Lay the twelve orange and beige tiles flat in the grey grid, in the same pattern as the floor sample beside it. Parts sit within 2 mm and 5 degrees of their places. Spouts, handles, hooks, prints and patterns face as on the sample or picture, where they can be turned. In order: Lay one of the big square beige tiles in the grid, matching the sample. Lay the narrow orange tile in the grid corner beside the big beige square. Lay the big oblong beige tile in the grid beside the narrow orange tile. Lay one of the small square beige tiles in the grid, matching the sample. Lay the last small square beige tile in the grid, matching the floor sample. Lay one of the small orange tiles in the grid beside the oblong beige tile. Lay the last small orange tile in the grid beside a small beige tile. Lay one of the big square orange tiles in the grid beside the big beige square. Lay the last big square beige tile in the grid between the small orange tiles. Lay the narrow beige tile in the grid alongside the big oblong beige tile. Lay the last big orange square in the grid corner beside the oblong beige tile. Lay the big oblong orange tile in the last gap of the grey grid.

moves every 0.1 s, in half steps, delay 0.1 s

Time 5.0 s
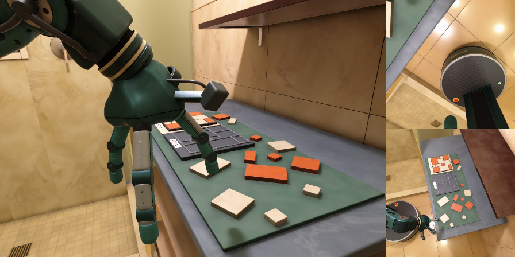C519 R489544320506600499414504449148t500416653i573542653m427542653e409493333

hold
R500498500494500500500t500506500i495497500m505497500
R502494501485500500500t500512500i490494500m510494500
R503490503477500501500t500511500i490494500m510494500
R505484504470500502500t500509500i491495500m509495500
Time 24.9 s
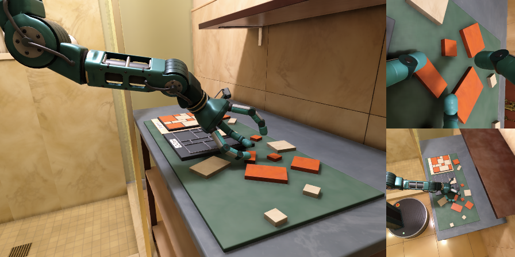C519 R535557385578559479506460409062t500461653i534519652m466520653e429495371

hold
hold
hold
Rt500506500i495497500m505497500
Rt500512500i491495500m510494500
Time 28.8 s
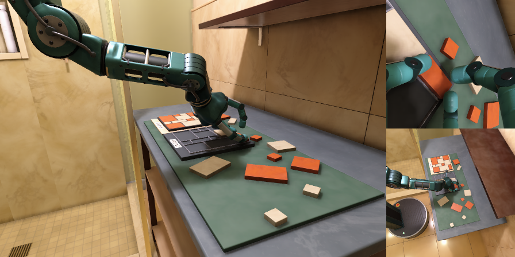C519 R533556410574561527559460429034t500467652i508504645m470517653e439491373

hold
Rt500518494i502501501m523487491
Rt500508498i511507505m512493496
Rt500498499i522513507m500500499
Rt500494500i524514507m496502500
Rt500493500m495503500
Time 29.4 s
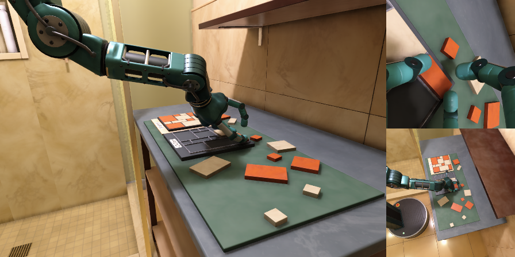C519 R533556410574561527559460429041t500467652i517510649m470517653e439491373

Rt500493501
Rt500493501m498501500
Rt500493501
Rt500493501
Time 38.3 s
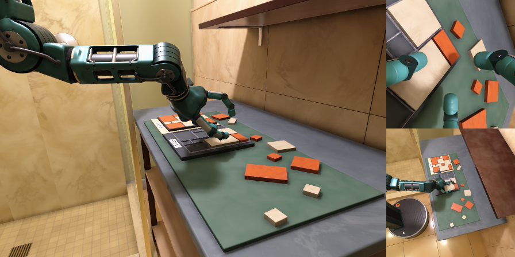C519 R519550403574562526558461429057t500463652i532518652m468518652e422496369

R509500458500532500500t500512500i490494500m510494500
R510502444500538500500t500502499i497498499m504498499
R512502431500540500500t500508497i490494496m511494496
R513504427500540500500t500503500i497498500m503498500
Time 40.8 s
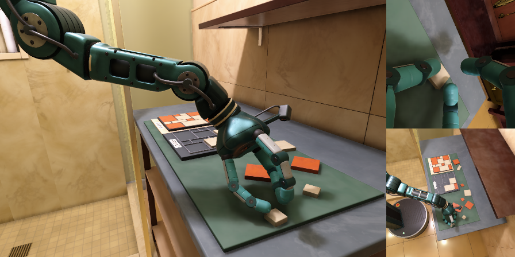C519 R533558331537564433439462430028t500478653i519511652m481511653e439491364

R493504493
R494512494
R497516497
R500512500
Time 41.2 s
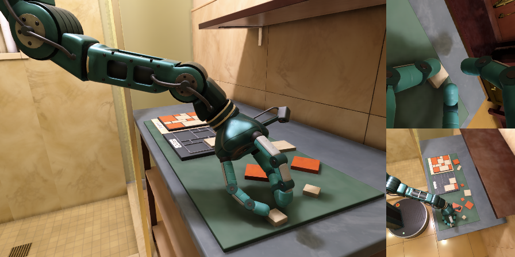C519 R532559330537564433439462430028t500478653i519511652m481511653e439491363

hold
hold
hold
Rt500505500i496498500m505497500
hold
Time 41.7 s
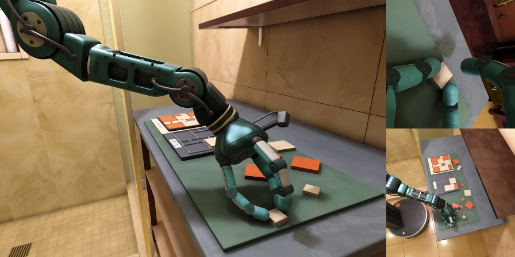C519 R532560330537564433439462430027t500478653i519511652m481511653e439491363

R500502500t500505500i496497500
Rt500502500
R500502500501502501500t500504498i495497497m506496497
Rt500508496i490494495m512493494
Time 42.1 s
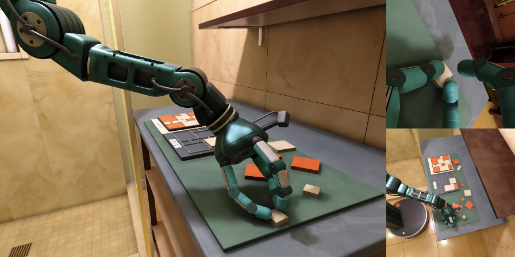C519 R532560330537564433439462430019t500483653i515509653m484509653e439491363

Rt500511494i488493492m515491491
Rt500509496i493496496m513492493
Rt500511495i496498498m515491492
Rt500512494i497499499m516491490
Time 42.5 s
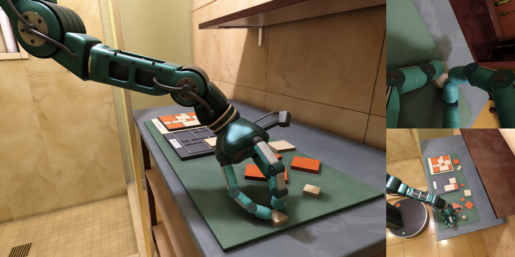C519 R532560330536565433439462430010t500483652i504503646m484509653e440490363

R500498500t500513494m517490490
R500494500
R497486503500494500500t500511495i501500501m515491492
R496474507499486499500t500507497i506503503m510494495
R487468518500476500500t500506498i507504504m508495496
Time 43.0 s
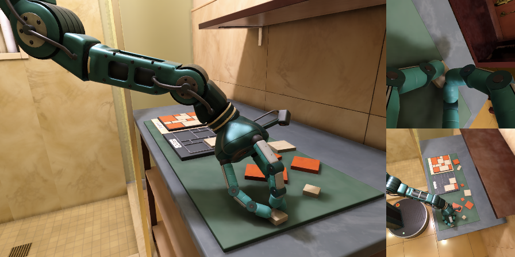C519 R532559330537565433440462430008t500483652i502501645m485509653e438491363

R478464538500466500500t500506497
R468468556500462500500i502501501m509495495
R462474570499460499500t500508496i499499499m510494494
R459482578500460500500t500509496i497498498m512493494
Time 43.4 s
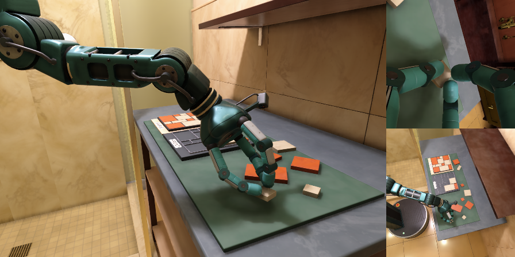C519 R528552337551565443457462418013t500482653i508505649m485509653e427495364

R458488581500460500500t500511495i495497497m513492493
R458494581500460500500t500513494i495497497m515492492
R457496580500462500500t500514493i495497497m516491490
R456498581500460500500
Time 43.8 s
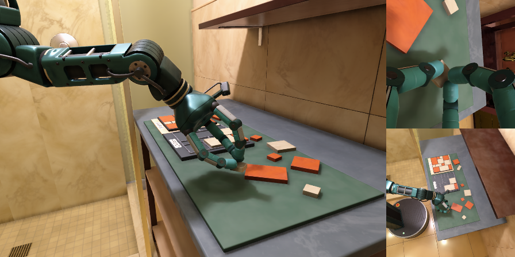C519 R519549354565565460482462409010t500482653i504502646m485508653e413498367

R457500580500460500500
R458502581500460500500
R458502581500460500500
R458504581500460500500t500510496i505503503m511494494
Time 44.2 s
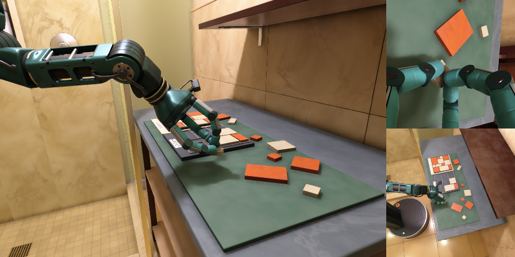C519 R511549372574564480508462408008t500482653i501501644m485508652e404499367

R458504581500460500500t500509496i506504504m510494495
R458506581501462501500t500507497i507504504m508495496
R458506581501460501500
R461508575501460499500
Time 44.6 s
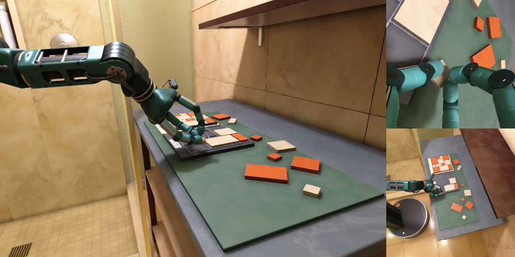C519 R502550390576564501534461414012t500482653i506504648m486508652e398498367

R466508566501460499500
R473510550501464501500m507496496
R484510535501472501500
R492508518500484500500
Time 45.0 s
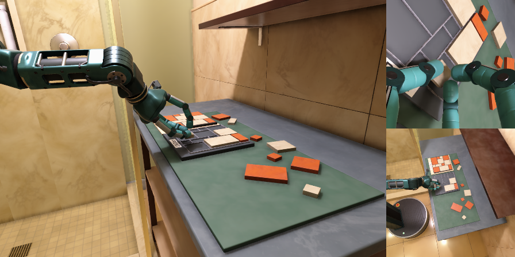C519 R494552404573564522556462426013t500482653i508505649m485508652e398498366

R496504507500492500500
R499500501
hold
hold
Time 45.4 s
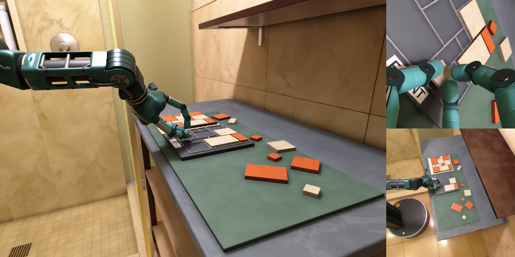C519 R493553407571564528562462431013t500482653i508505649m485508652e399498367

R503506497503504509500
R506514497505506517500
R506516497505506514500
R503516500
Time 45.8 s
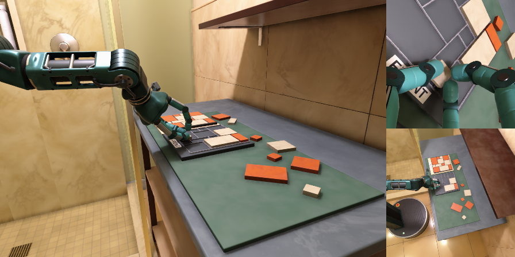C519 R494555407567569528562468429013t500482653i508505649m485508652e401499367

R500514500
R499510501
hold
R500502500
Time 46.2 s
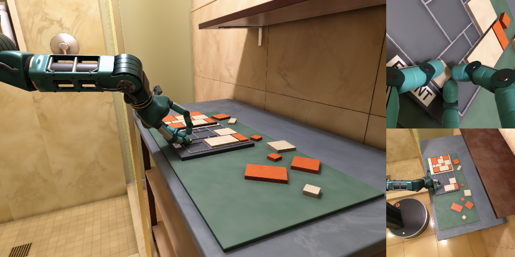C519 R494557407567569528562469428013t500482653i508505649m485508652e402499367

hold
hold
hold
Rt500504498i503502502m504498498
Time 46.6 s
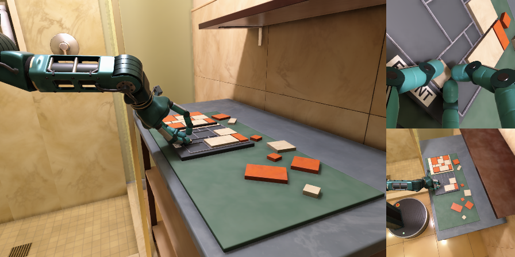C519 R494557407567569528562469428013t500482653i508505649m485508652e403499367

Rt500500499i507504503m499500499
Rt500496499i510506503m496502500
Rt500496500m495503500
hold
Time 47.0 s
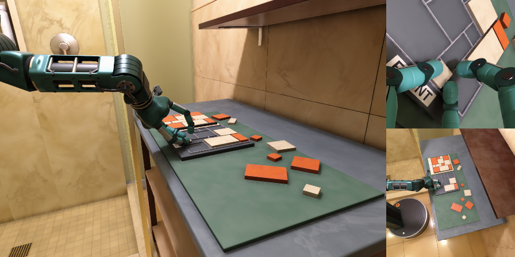C519 R494557407567569528562469428021t500480652i516509651m484509652e403499367

Rm498501501
hold
R500498500
R500494500
R501488499
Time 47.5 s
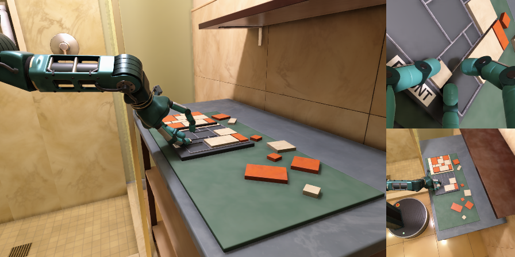C519 R494557407567569528562469428028t500478652i519511652m481511653e403499367

R506484494499506499500
R513480488499516499500
R528480474499524499500
R543482459499528499500
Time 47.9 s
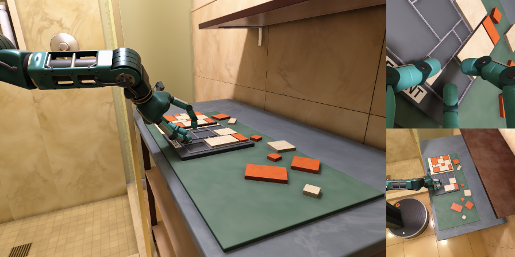C519 R496553405569569523557468424028t500478652i519511652m481511653e402499367

R561488442497530497500
R569494434497530497500
R571498430497530497500
R574500430497530497500
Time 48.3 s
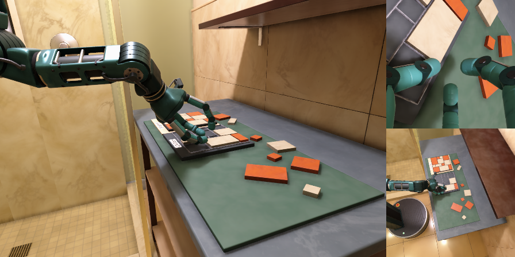C519 R509551392573568506539466414028t500478652i519511652m481511653e407499368

R572502431497530497500
R572504431497532497500
R571506430497532497500
R571506430496530498500
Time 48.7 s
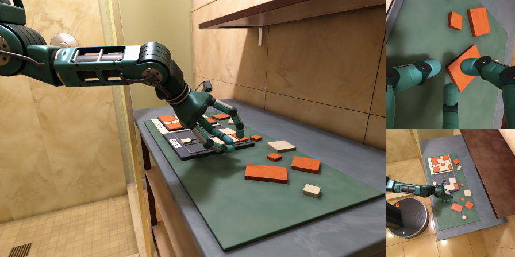C519 R524552377574566489518464408028t500478652i519511652m481511653e418497367

R572506431497530500500
R572508431499530499500
R572510431497530497500
R571512432497530497500
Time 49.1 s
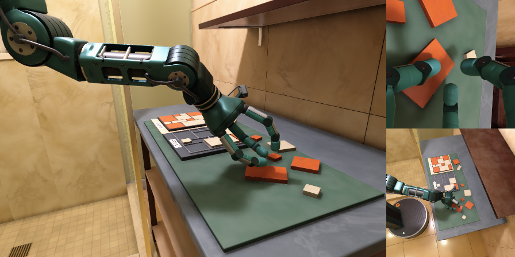C519 R539554362570565472498463407028t500478652i519511652m481511653e432494366

R565512438497530497500
R554514449499530499500
R539516466499524499500
R523514481499518499500
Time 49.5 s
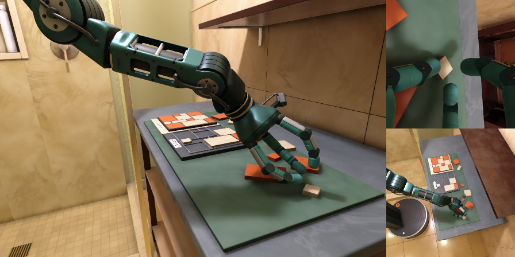C519 R552556349564564457477461411028t500478652i519511652m481511653e450485363

R509510492
hold
hold
hold
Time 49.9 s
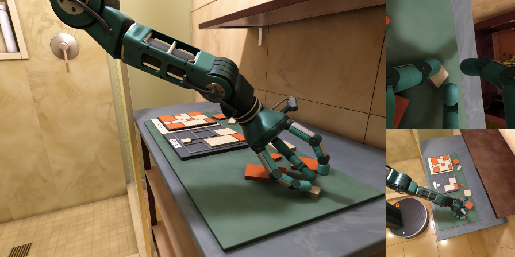C519 R554558347562563453472461412028t500478652i519511652m481511653e457479363

hold
R500500500
R500498500e487518501
Re482532501
Re477540502
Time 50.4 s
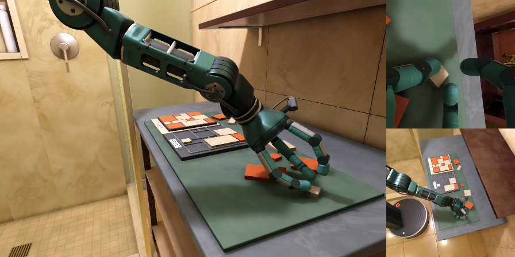C519 R554558347562563453472461412028t500478652i519511652m481511653e457481363

Re480542502
Re480548502
Re480550502
Re482552501
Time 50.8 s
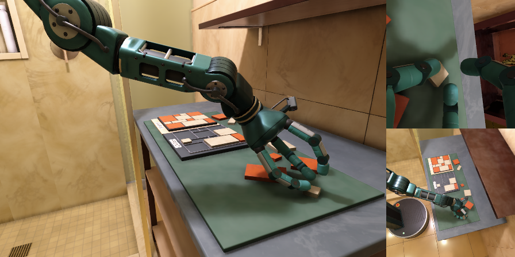C519 R553558347562563453472461412028t500478652i519511652m481511653e452489364

Re484552501
Re487552501
Re490550501
Re493548501
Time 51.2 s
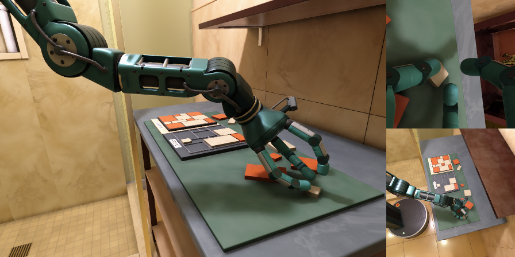C519 R553558347562563453473461412028t500478652i519511652m481511653e449500364

Re496546501
Re496544501
Re499542501
Re500536500
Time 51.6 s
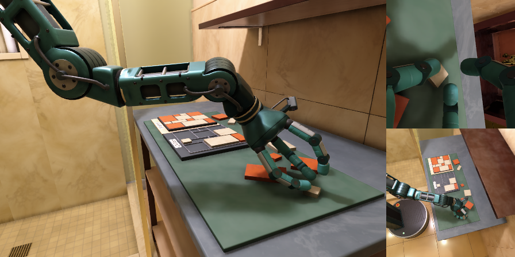C519 R553558347562563453473461412028t500478652i519511652m481511653e447510364

R500500500e500528500
Re501522501
R500502500
Re501510501
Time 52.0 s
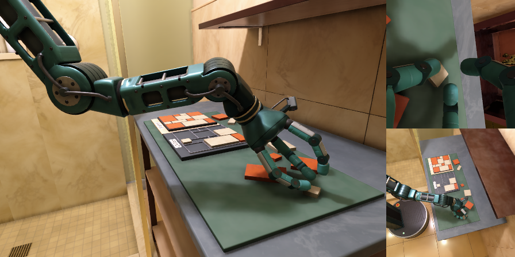C519 R553558347562563453472461412028t500478652i519511652m481511653e447516364

hold
hold
hold
hold
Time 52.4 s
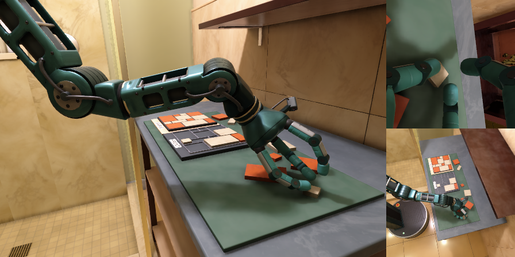C519 R553558347562563453472461412028t500478652i519511652m481511653e447518364

R500512497
R502520496
R500518497
hold
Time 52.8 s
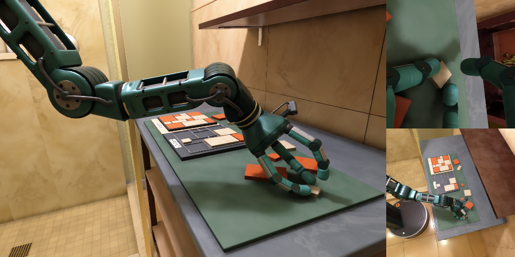C519 R554560346562563453472461412028t500478652i519511652m481511653e447518364

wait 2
Rt500505500i497498500m505497499
hold
Rt500505500m505497500
Rt500505499i496498500m505497499
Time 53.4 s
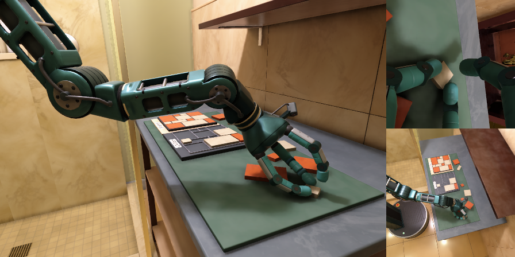C519 R554561347562563453472461412023t500480653i517510652m482510653e447518364

Rt500503499i499499500m503498499
Rt500507497i494497497m509495495
Rt500511495i489493494m515491492
R501502499t500514494i485491492m518489490
Ri489494494
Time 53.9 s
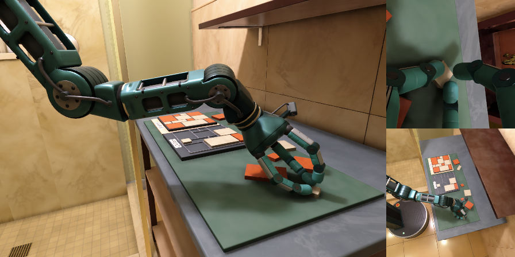C519 R553560347562563453472461412013t500483652i508505649m484509653e447518364

hold
R500500500i499499499
R500494500
R498484504500496500500t500512494i503502502m516491491
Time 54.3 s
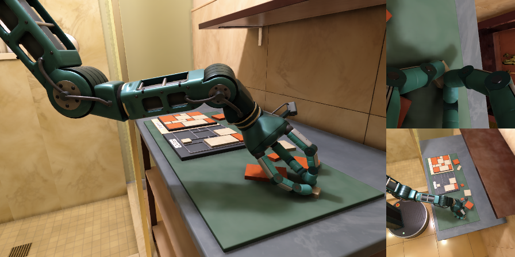C519 R553560347562563453472461412007t500483653i500500644m484509653e447518364

R494472511500490500500t500508497i507504505m510494495
R484466526500482500500t500506497i508505505m509495496
R475464546500476500500
R464470567500474500500
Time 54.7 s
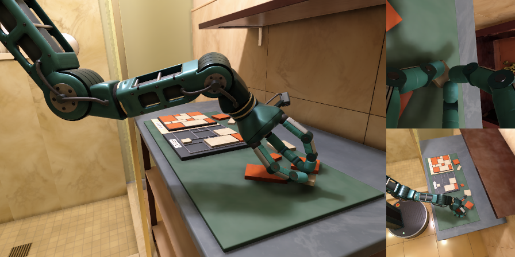C519 R551555350565563459481461410012t500483653i507504648m484509653e445519364

R456476584500472500500t500508496i499500499m510494495
R448484591500472500500t500510496i497498498m512493494
R448490594500472500500t500511495i495497497m513492493
R448494594500472500500t500512494i495497497m515491491
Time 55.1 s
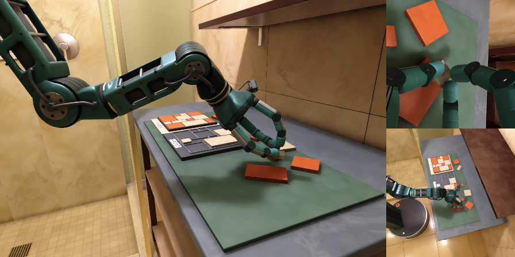C519 R542550368572563473499461408012t500483653i507504648m485509653e437523367

R448496594500472500500t500514493i495497497m517490490
R448498594500472500500t500512494i498499499m515491492
R450500595500472500500t500511495i501501501m513492493
R450502595500472500500t500507497i507504504m508495496
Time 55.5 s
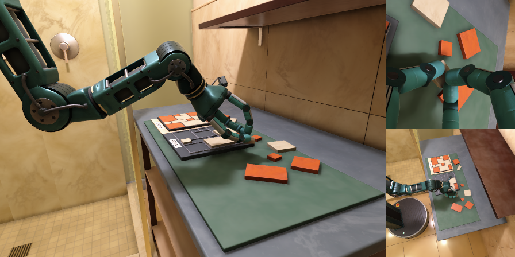C519 R531549388577563487517461410008t500483653i502501645m485509653e429526370

R448504594500472500500
R450504592500472500500
R450504592501472501500
R451504594501472501500
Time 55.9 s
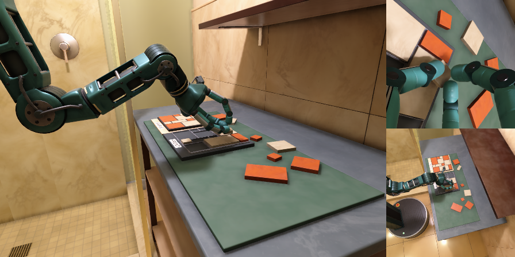C519 R521550408578563503535461415013t500483653i508505649m485509653e423527373

R450508595500470500500
R451508588500470500500
R457508577501472501500
R469508560503476500500
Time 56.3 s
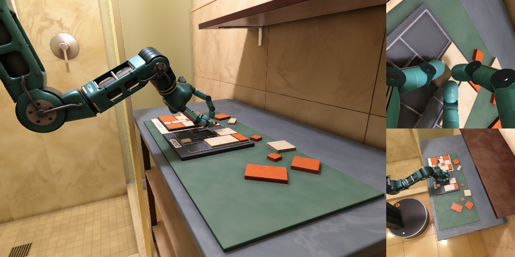C519 R510551428575563519552461424013t500483653i509505649m485509653e420528375

R479510542501480499500
R487508524500486500500
hold
hold
